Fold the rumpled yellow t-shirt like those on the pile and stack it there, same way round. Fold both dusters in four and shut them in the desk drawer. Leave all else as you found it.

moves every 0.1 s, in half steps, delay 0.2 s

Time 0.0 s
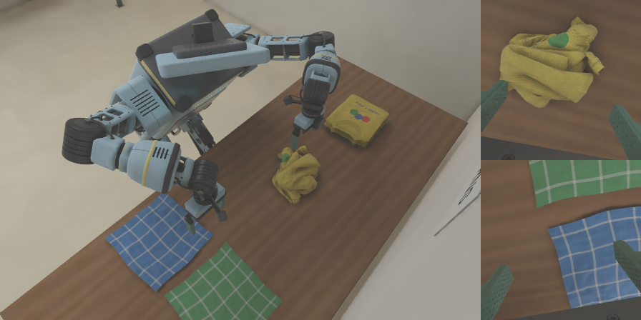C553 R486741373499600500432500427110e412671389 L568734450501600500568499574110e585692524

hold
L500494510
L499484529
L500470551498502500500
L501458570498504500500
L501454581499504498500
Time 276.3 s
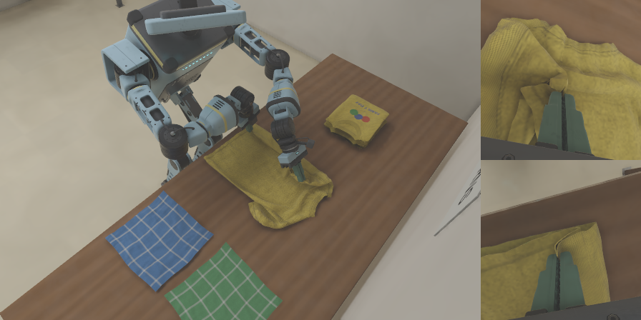C553 R523779498519597517566475571002e454731439 L572776432540576449433486427002e548723536

R500500500
hold
hold
R497500497 L497498495497500503500
R494498492502500499500 L492496490495500505500
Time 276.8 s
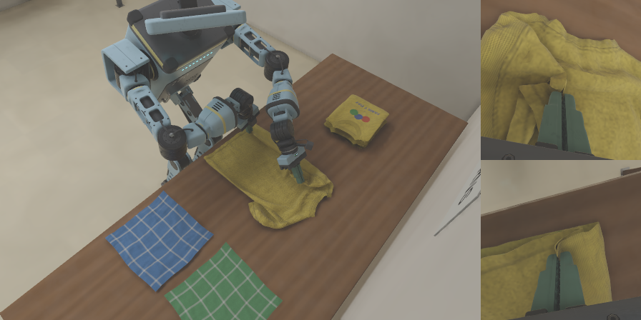C553 R523780498520597517566474571002e454731439 L572776432540576449433486427002e548723536

R488498489505500497500 L485494484492500506500
R485498484505500495500 L480494479489500510500
R485498484503500495500 L479496478487500511500
R485500486503500497500 L480498479487500509500
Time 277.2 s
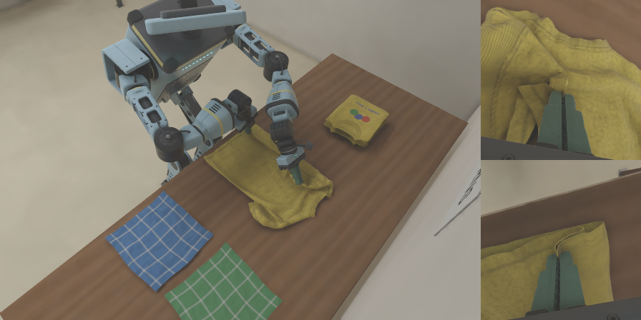C553 R521779496522596519565471570002e450732436 L569775429536575444434478428002e547724536

R487502487 L480502479486500509500
R487504487 L480506481486498509500
R488504489 L483506484488498505500
R492502492 L488504489491500504500
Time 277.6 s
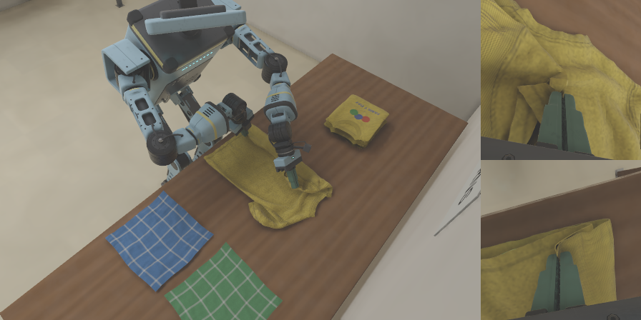C553 R518780493523595520565469570002e445732434 L565776424531571437436466431002e546726535

L493502494
hold
R500502500
hold
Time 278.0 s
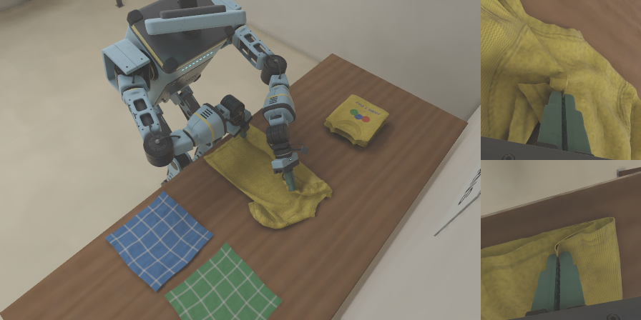C553 R517780492523595520565469570002e443733433 L563776423530569434437462432002e546728535

R500500500
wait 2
R500498502
hold
R500500500
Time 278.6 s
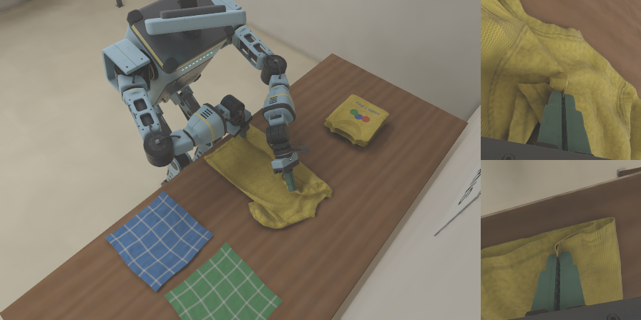C553 R517780492523595520565469570002e443733433 L563776423530569434437463432002e546728535

hold
hold
R500500500500500500514 L500500500500500500514
hold
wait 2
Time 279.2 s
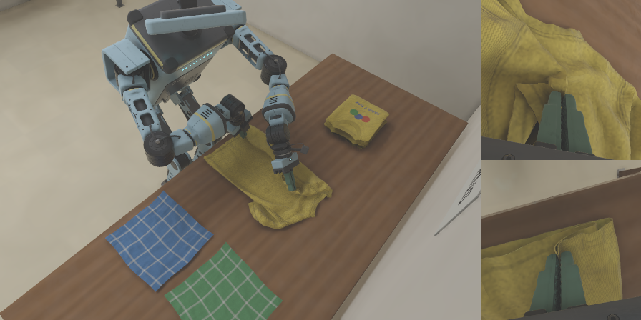C553 R517780492523595520565470570016e443733433 L563776423530569434437463432015e546728535

R498490500500500500495 L500490500500500500495
R497474497 L501474502
R491456486496500499505 L505456514504500499509
R483442469492500500500 L509444529510502500500
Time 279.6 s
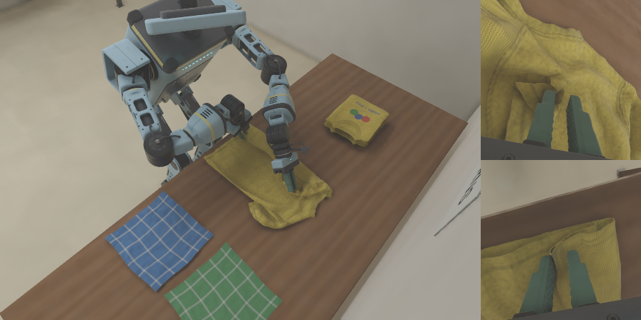C553 R516778492523595520565470570011e443731433 L563775423530569434437463432011e547726535

R474438455485500501506 L515438541515502499510
R470440445482502500500 L517442549519504498500
R469442441480502499503e469448484 L516446551523504499503
R470442439480500499500e464446485 L518446552523504499500
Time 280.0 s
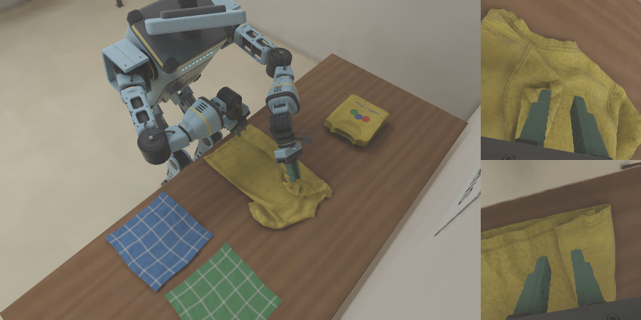C553 R512766484523596512565475572024e438722430 L565762430530574440436469430023e553718540

R476446437480500499500 L515450555523504499500
R488454431482502498500 L510458562520504501500
R502464424484504496503 L504468567518502502500e528466538
R512470418484504496500 L503474573516502504500e531466542
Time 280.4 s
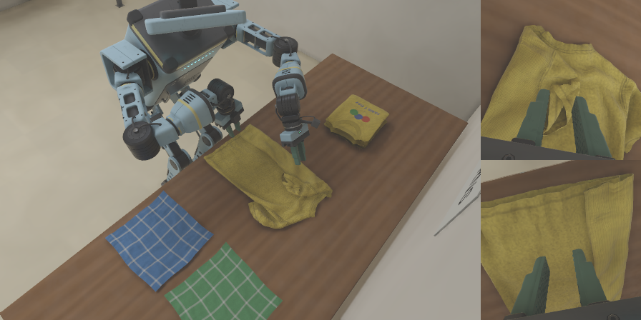C553 R507754470525597498565485575027e431713427 L569751442528583452434481428026e558709546

R516472417484504496500 L500478576516502504503e531478549
R518474416485506494500 L500480576516500504500e528484546
R518476416487506495503 L498482576515500506500e527484548
R518474416487504495500 L498480576515502506500e522480544
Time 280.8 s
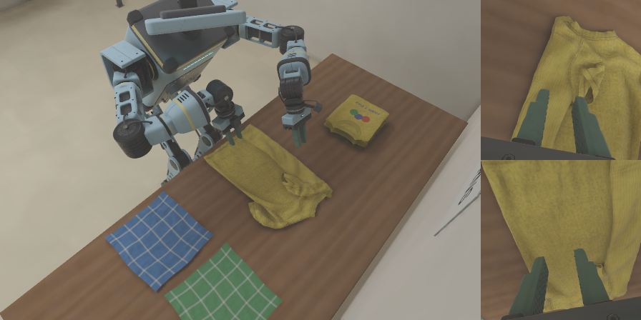C553 R510746450528595484567492573030e426710426 L569745460526589463433489427029e565703556

R518472416485504492500 L498480576515502506500
R516472417485504492500 L498482576516500504500
R518472418487504495500 L498480576514500503500
R518472416487504495500 L498480576513500505500
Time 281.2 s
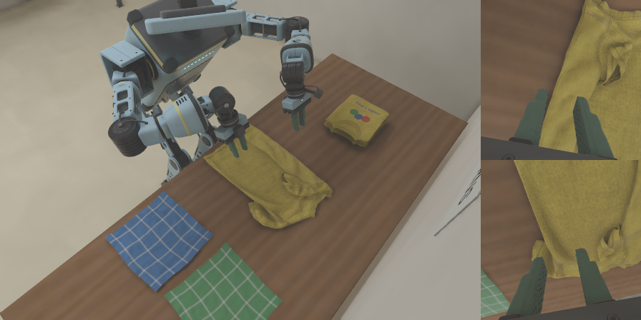C553 R513740431532591474569496572033e424708425 L568740477522594473433495426029e570699567

R516476426487504495503 L500482566513500505500
R512482443489504495500 L498486551512502503500
R509490465 L498492533508502502500
R503496486
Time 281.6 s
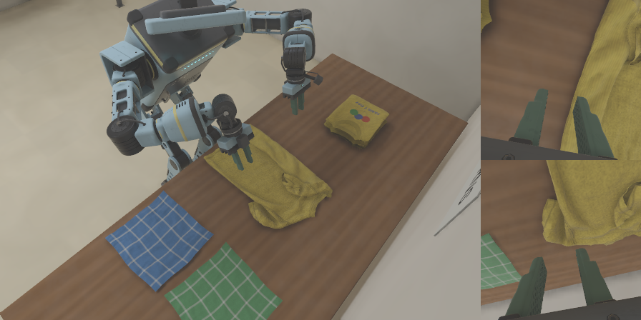C553 R517736417534588466571500570036e424706426 L568736490520596481432499426029e572697576

R500498498
R500500500498500500500
hold
L500500500
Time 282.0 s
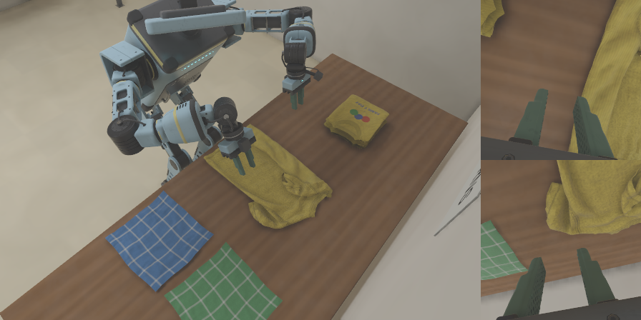C553 R517735414534587464571501570036e424706426 L568736493519597483432500427029e573697577

hold
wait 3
B500495500
B500488500
R497500497 B499480500
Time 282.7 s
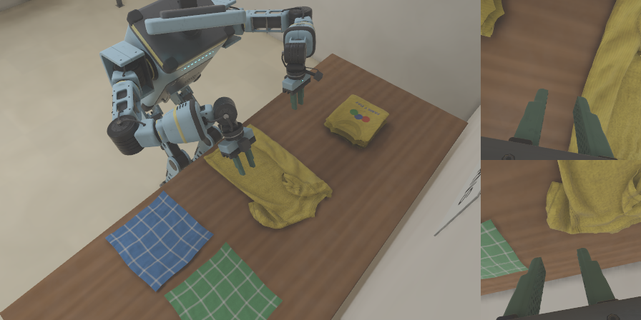C553 R517735413534587464571501570036e424706425 L568736493519597482432500427029e572697576

B499474500
B499471500
B499470500
B499472500
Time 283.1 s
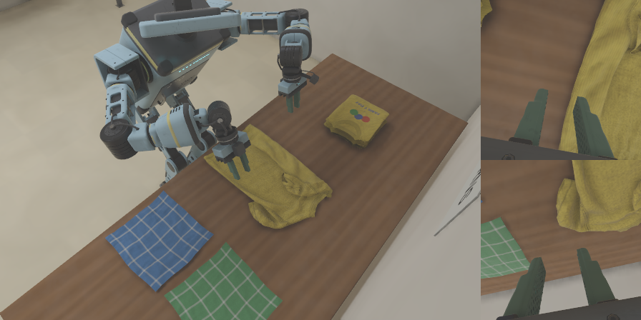C553 R511735407534587464571501570036e416706418 L561736486519597483432500427029e565697569

B499477500
B499485500
B500493500
hold
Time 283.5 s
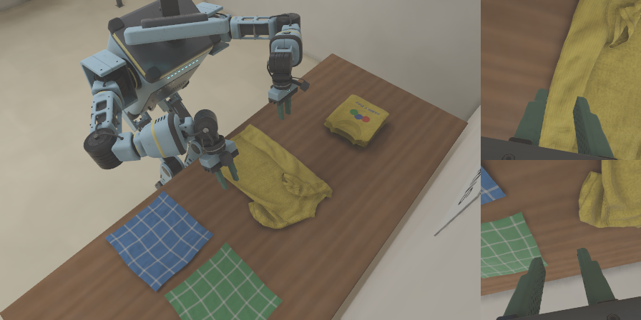C553 R502735398534587464571501570036e409706410 L553736478519597483432500427029e557697561

hold
hold
hold
hold
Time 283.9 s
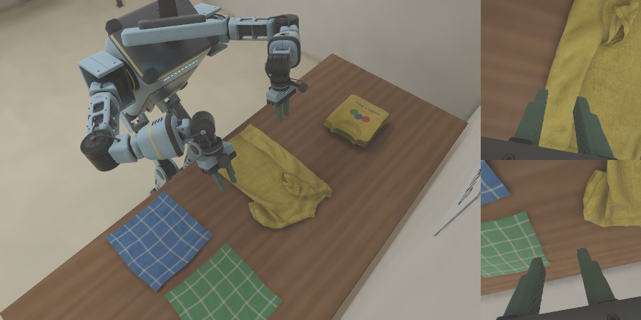C553 R502735398534587464571501570036e409706410 L553736478519597483432500427029e557697561

hold
R509506498 L483506496502500500500
R515512496499500498500 L460514488503500503500
R525520492495500495500 L437524481503502505500
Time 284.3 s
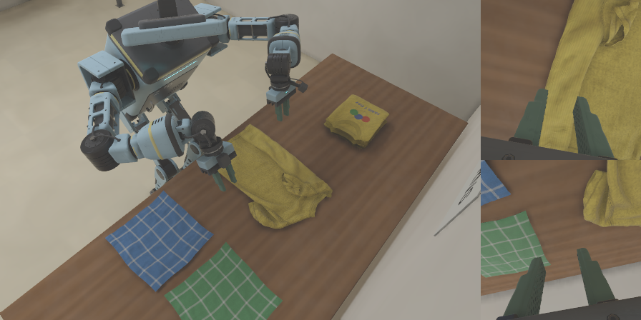C553 R502735398534587464571501570036e410707410 L552736477519597483432500427029e557697560

R531526489495502495500 L419528478505502505500
R533528490495502495500 L413530477507500506500
R533526490495502495500 L412532474507500506500
R534526488495502495500 L413530475504500507500
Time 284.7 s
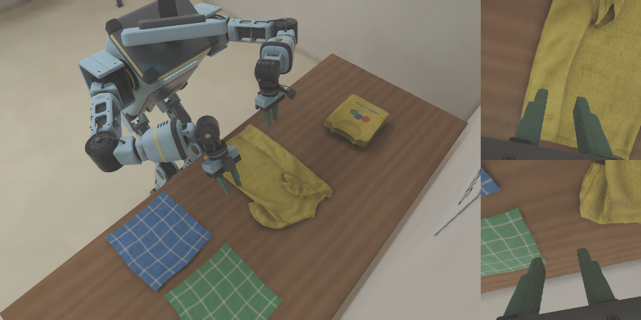C553 R508740396537585461572501569036e413709411 L537741473515598486431500427029e554698551

R535526490495500495503 L413530477504502507500
R537530492495500495500 L415536477505502505500
R538534495495500495500 L417540476505502505500
R543538494495500495500 L420544474505500505500e467516451
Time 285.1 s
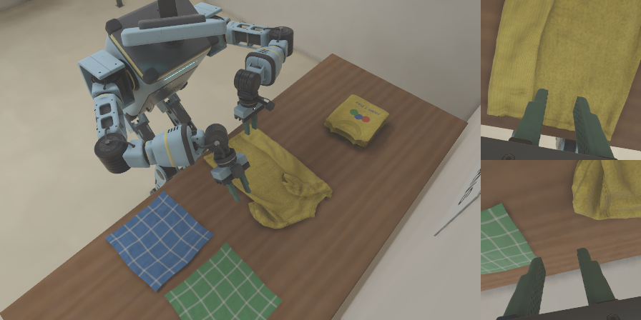C553 R516745394539582458573500569039e419713412 L518748468511599490431500428029e548701539

R546540497495500495500 L422548475505500505500e461520447
R544540498495500495500 L421548477505502505500e457524446
R542538498495500495500 L423546477504502507500e460528453
R535532498 L439536481503502505500e462522460
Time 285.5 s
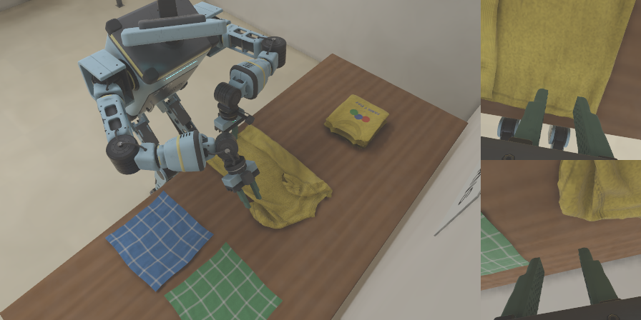C553 R525754393542579455573500569039e426717415 L500758462507600494430501428029e539706527

R525522500499500498500 L458528488503502503500e472516473
R515508499 L477512492
L492506498500500502500
hold
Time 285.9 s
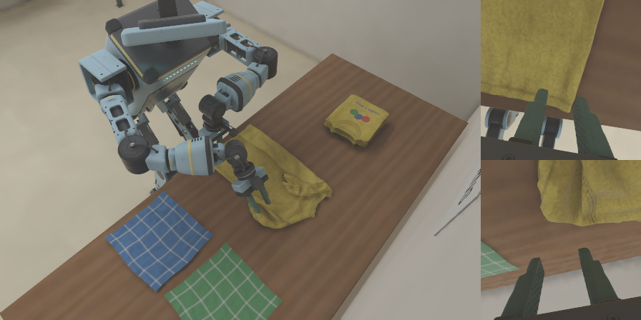C553 R532760393544577454573500569039e431720417 L488766459504600497429501429029e533710521

hold
R498512500 L500510502
R498526500 L499522504
R499542498 L497534503
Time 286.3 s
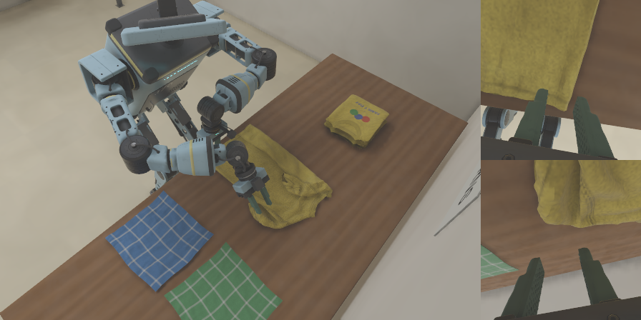C553 R532761393544577454573500569039e431720417 L488766458504600496430500429029e534710521

R499552498 L497542505500500500497
R499558498 L494548507
R499554498 L496546507
R498544500 L497536505
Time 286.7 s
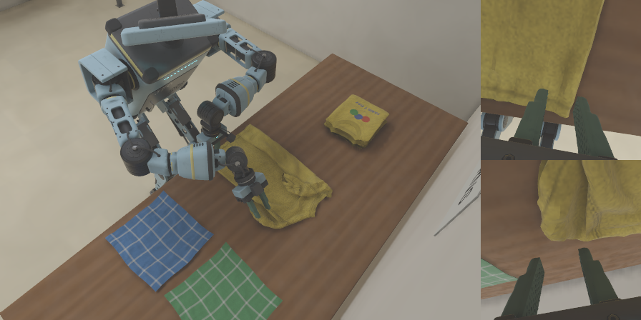C553 R532770392544577454573500569039e430726418 L487774459504600496429500429026e534715521

R498532500 L497524503
L498514501
R500504500
hold
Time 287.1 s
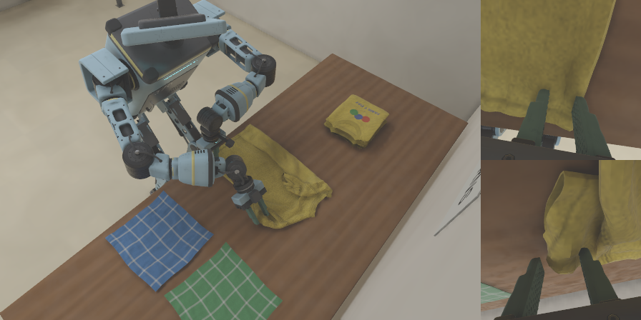C553 R531779392544577454573500569039e430729418 L487781461504600496429500429026e534718521

R500500500500500500487
hold
hold
hold
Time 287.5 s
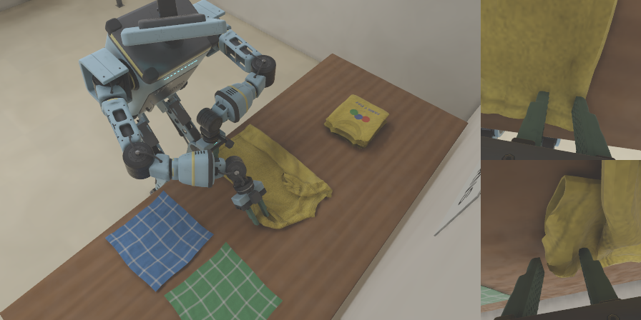C553 R531779392544577454573500569026e430729418 L487781461504600496429500429026e534718521

R500500500500500500490
R500500500498500500490
R500500500498500500494
hold
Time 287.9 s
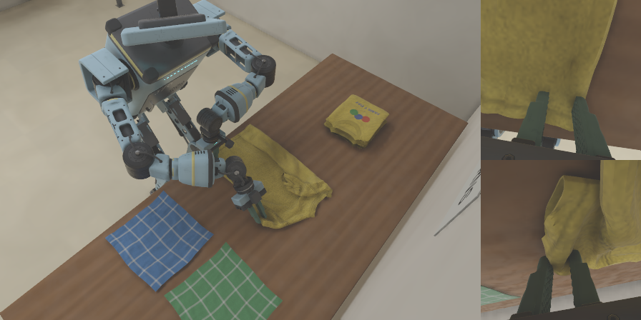C553 R531779392544577454573500569016e430729418 L487781461504600496429500429026e534718521

hold
hold
R500500500502500500495
R500500500502500500495
hold
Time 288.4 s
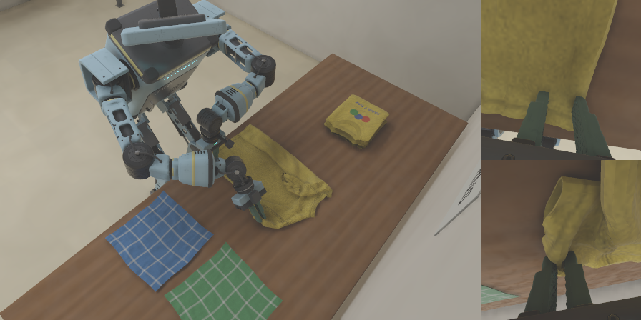C553 R531779392544576453573500569004e430729418 L487781461504600496429500429026e534718521

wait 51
L500502500
L500504500
L500506500
L500506500
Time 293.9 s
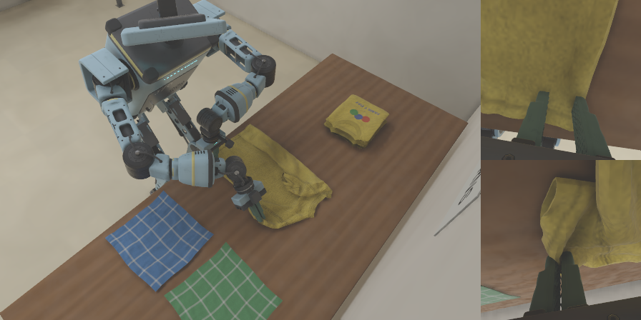C553 R531779392544577454573500569004e430729418 L487782461504600496429500429026e534718521

L502506500500500500490
L502506500500500500490
L503506503500500500492
L503506503
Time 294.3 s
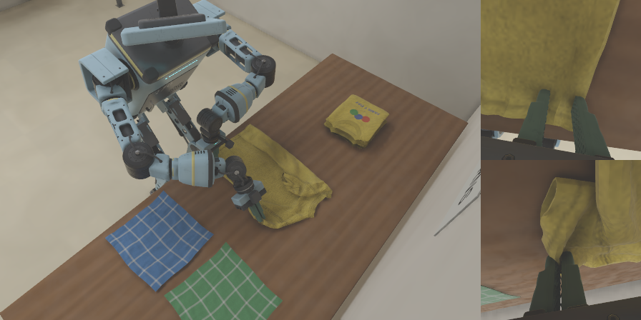C553 R531779392544577454573500569004e430729418 L487782461504600496429500429017e534719521

L503506503500500500497
L505506505
L505506505500500500495
hold
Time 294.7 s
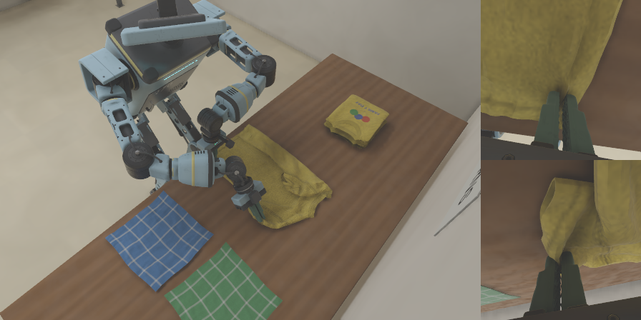C553 R531779392544577454573500569004e430729418 L487782461504600496429500429005e534719522

L503506503
hold
hold
hold
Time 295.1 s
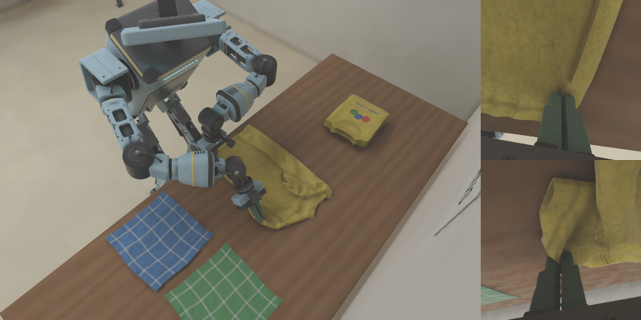C553 R531779392544577454573500569004e430729418 L488782461503600496429499429002e535719522

R503490503 L503500505
R507478506 L505494505500498502500
R512466511500500498500 L507484506497498503500
R515458516e512474501 L508476508495500505500
R520456519502500499500 L510476511
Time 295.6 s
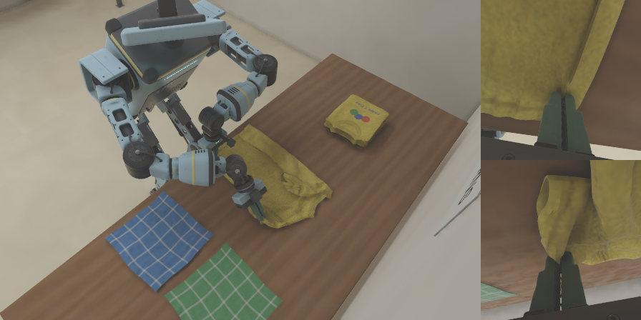C553 R533775393545577454573499569004e431728418 L489780462502600495430498429002e537718524

R527462525502500499500 L511478513497500503500
R528466527 L513480513495500503500
R528466527502500499500 L515482514495500503500
R530470528 L515484514497500503500
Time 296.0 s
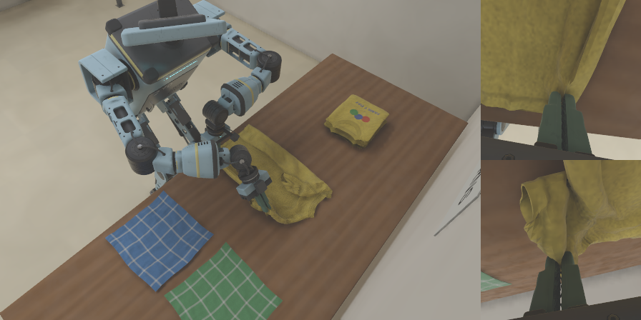C553 R537767398545577455573498569004e436723420 L491776465500600492430494429002e541716528

R532476530 L517486514497500503500
R535480533500500498500 L517490516497500503500
R535482533 L517492516497500503500
R535486535502500499500 L517494516497500503500
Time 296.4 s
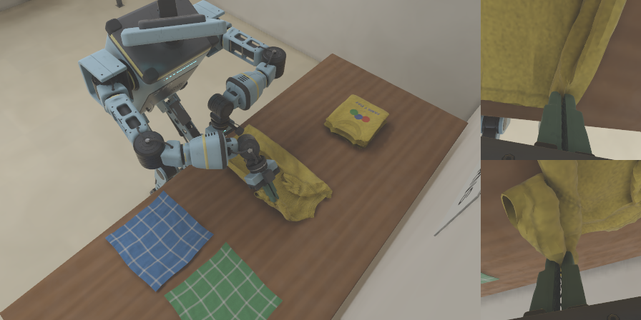C553 R544761404546577456573496569004e443720425 L494772468498599489430491429002e545715534

R537488536 L519494517497500505500
R537494536500500498500 L518498519497500505500
R537500536500500498500 L518500519497500503500
R537504536502500499500 L519502517495500503500
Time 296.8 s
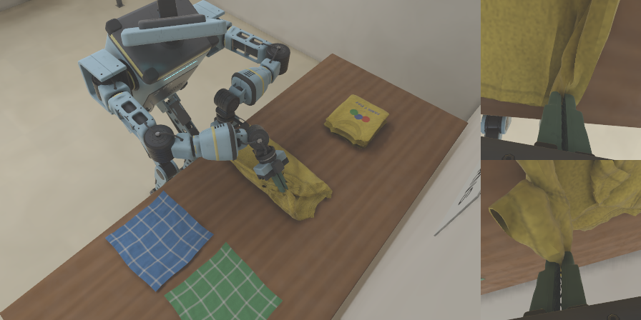C553 R552758412547577456573495569004e450719431 L498771472494599487430487429002e550716540

R537506536 L519504517495500503500
R535514533500500498500 L519508517497500503500
R534524531501500496500 L517512516497500503500
R532530528 L515516514495500505500
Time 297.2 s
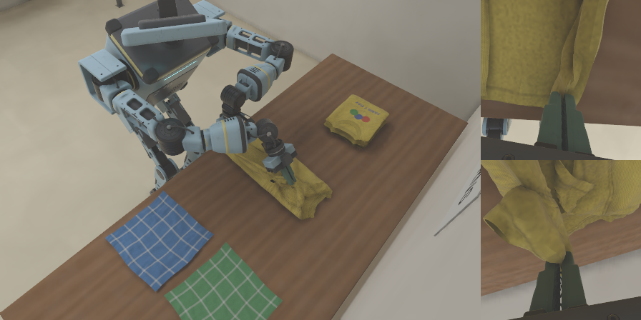C553 R560759420548577457573493568004e458720439 L502772476492598484431483430002e554717547

R528532527502500499500 L513518513495500505500
R521538522 L512522511495500505500
R515544514502500499500 L508526508495500505500
R510538509 L505522505
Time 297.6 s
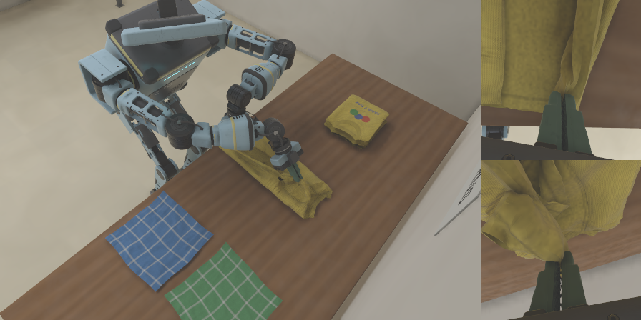C553 R567765426549577458573491568004e463723447 L505775479489597480431478431002e556721553

R508526508500500498500 L503514503498498501500
R503514503
L500502500
R500500500
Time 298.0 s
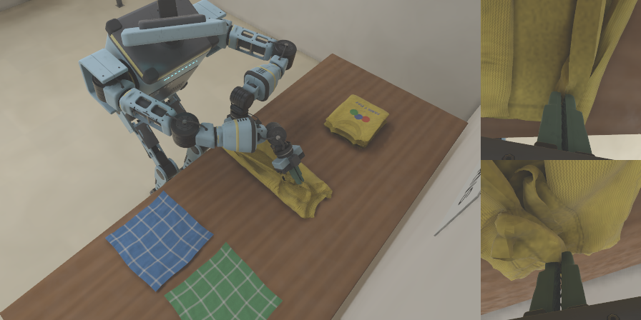C553 R569773428549577459572490568004e465726450 L506779480487597478432475431002e557724556

hold
hold
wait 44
R497498497500500502500 L497500497502500499500
R495494495497500503500 L493498494505500495500e495484480
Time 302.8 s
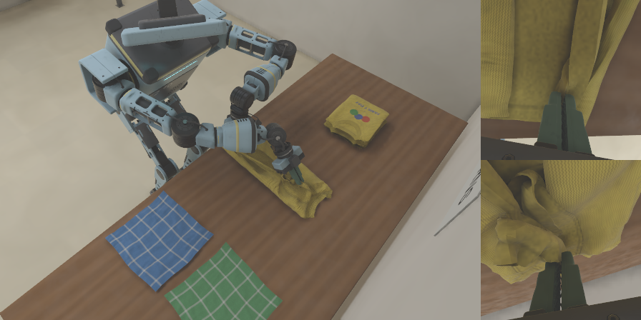C553 R569773428550577459572490568004e465726450 L506779480487597478432475431002e557724555

R492492490495500503500 L490494489508502492500
R486490488495500505500 L486494488511502490500
R485494486495500505500 L485496486508500492500
R485498486497500503500e492492484 L485498486505500495500
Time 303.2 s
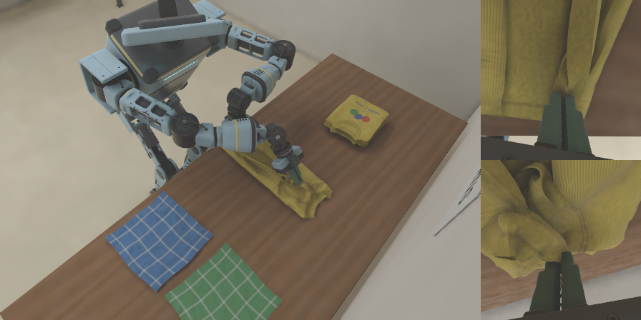C553 R567771426547577456573495569004e464725448 L504778477493599484430484430002e554720549

R485504486e488494481 L485502486503500497500
R485506486 L483504486
R486508488 L486504488
R490506491 L490504491
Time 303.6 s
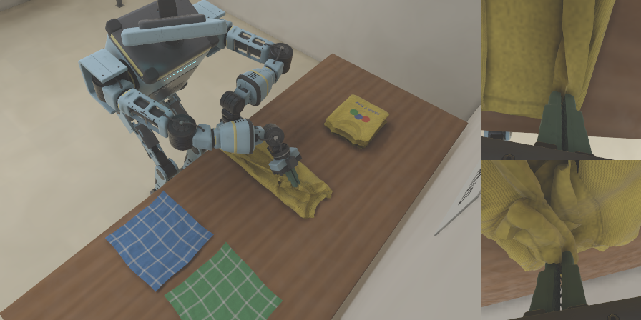C553 R564772423546577456573496569004e461725444 L501779475495599486430487430002e551719542

R495504495
hold
hold
hold
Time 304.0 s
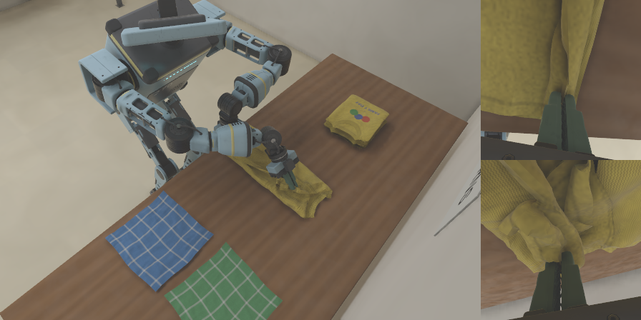C553 R562773422546577456573496569004e460725443 L500779474495599486430487429002e550720541

R498498500 L498500500
R493492494 L497498497
R488482489 L495494495
R480470481 L492490492
R475462475 L490486489
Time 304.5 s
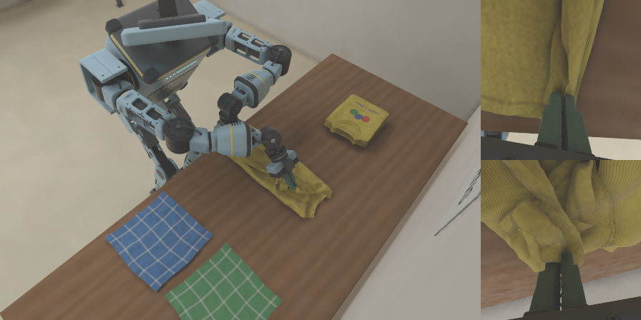C553 R561771421546577455573496568004e459724441 L499779473495599486430487430002e550720540

R470462470 L488486489
R470466470 L486488488
R467474467 L485490486
R463482464 L484494482
